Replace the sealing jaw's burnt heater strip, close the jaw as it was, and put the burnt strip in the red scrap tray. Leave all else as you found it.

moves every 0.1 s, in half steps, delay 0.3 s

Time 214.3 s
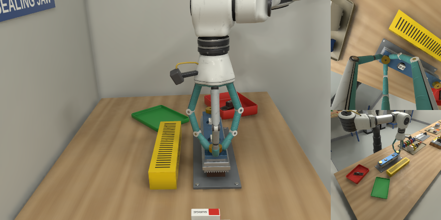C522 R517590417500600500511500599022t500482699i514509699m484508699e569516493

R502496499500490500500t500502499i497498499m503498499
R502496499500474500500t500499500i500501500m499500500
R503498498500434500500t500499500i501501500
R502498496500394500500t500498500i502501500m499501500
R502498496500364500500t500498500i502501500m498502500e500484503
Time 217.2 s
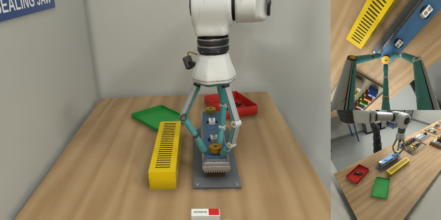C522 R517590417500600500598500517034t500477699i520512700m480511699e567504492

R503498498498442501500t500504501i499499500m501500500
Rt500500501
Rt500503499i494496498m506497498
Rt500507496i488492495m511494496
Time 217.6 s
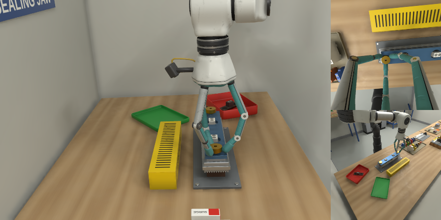C522 R517590417500600500561500579025t500481699i516510700m483509700e567503492

Rt500507497i489493496
R500498497501528502500
R500498497501574502500i489494496
R500498497500618500500t500507498e501504502
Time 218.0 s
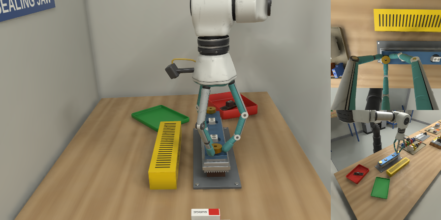C522 R517590417500600499557500582023t500482699i515509699m484509699e567503493

R500498497500644500500i488494496m510494497
R500496497500652500500m510493497
R500496497500654500500i488493496
R500498497500654500500t500507498i487493496e504512502
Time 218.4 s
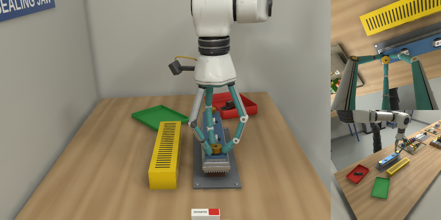C522 R517591417500600500580500560022t500482699i515509699m485509699e567504493

R502498499500656500500t500508498i486492495m512492496
R502498499500656500500t500509497i484492494m512492495
R502498499500656500500e502508503
R500498497500654500500
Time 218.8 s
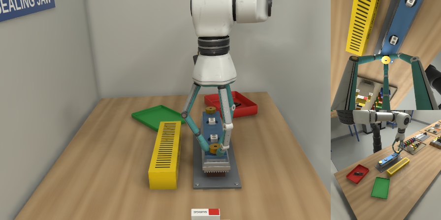C522 R517590417500600500594500466022t500482699i516509699m485509699e567505493

R500496497500654500500i485493495
R500496497500654500500
R502498499500656500500e504512502
R502498499500656500500
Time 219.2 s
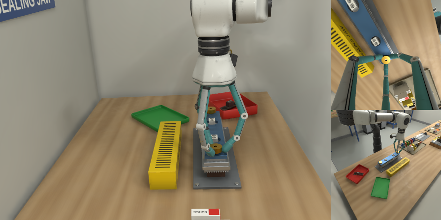C522 R517591417500600500533500406022t500483698i515509699m485509699e567507493

R500498497500656500500
R500498497500654500500e504512502
R502496499500654500500
R502496499500654500500
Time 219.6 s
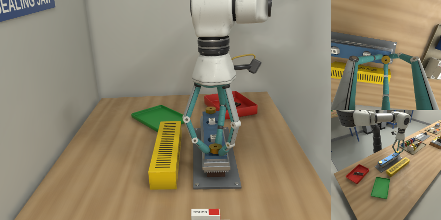C522 R517591417500600500447500415022t500482698i515509699m485509699e568509493

R503498498500656500500e504514502
R502498496500656500500
R500496497500656500500
R500496497500654500500e504514502
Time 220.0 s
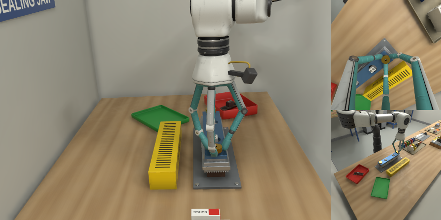C522 R517591417500600500401500487022t500482698i515508699m485509699e568511493

R502498499500654500500
R502496496500654500500
R502498496500654500500e504512502
R503498498500628500500t500506499i490495497m508495498
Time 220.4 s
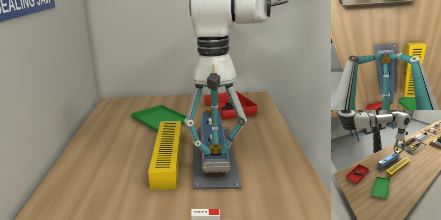C522 R517591417500600500428500569022t500482698i515508699m485508699e568514493

R502496499500582500500
hold
Rm509494497
R502498496
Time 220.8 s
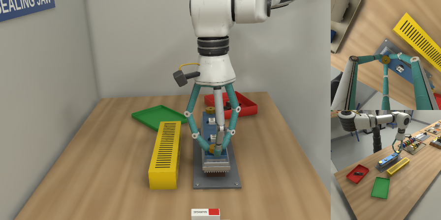C522 R517591417500600500501500600022t500482699i515509699m484509699e569516493

hold
Rt500505498i492496497m507496497
R500498497500490500500t500502499i497499499m502498499
R500498497500474500500t500499500i501500500m499500500
R502498499500434500500t500498500i501500500m499500500
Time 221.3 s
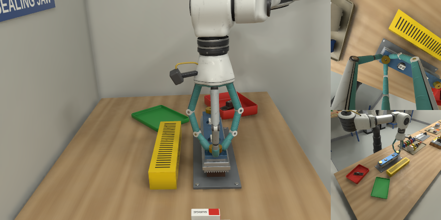C522 R517591417500600500511500599023t500482699i515509699m484509699e569516493

R503498498501394502500t500498500i502500500m499501500
R503498498501364502500t500497500i502501500m499502500e500484503
R503498498500354500500t500497500i504501500m497502500
R502498499502350499500i504502500
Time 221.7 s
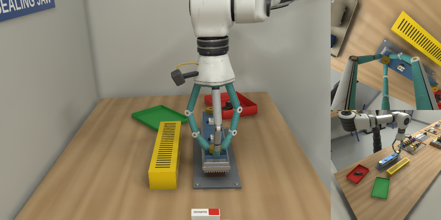C522 R517591417500600500497500600026t500481699i516510700m482509699e569516493

R500498497500350500500m498501500
R500498497500348500500m500501500e500484503
R500498497500348500500
R502498499500348500500
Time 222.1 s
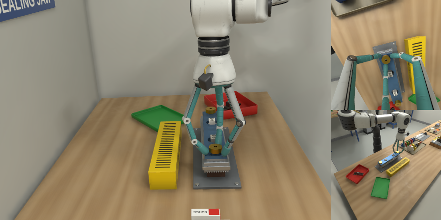C522 R517591417500600500426500568033t500477699i519511699m480511699e568514493

R502498499500348500500
R503498498500348500500e500484503
R503498498500348500500
R503498498500348500500
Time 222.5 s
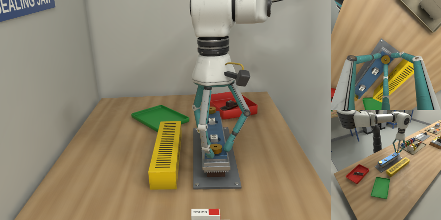C522 R517591417500600500401500487034t500477699i521512700m479512699e568511493

R500498497500348500500
R502498499501348502500t500499501e501488502
R500498497501350502500
R503498498501350502500
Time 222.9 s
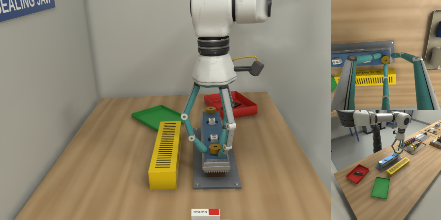C522 R517591417500600500447500415034t500477699i521512700m480512699e568509493

R502498499500348500500
R502498499502348499500e498484501
R502498499500348500500t500503500i498498500m502499500
R502498496500348500500t500506500i500499500m504498500
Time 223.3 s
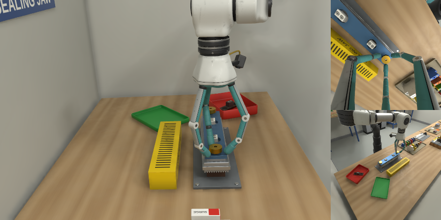C522 R517591417500600500530500405035t500476700i521512699m479512699e568507493

R502498496500356500500m504498500
R500498497500396500500t500506500i501501500m504498500
Rt500502500m504498500
R503498498i499500500m501500500
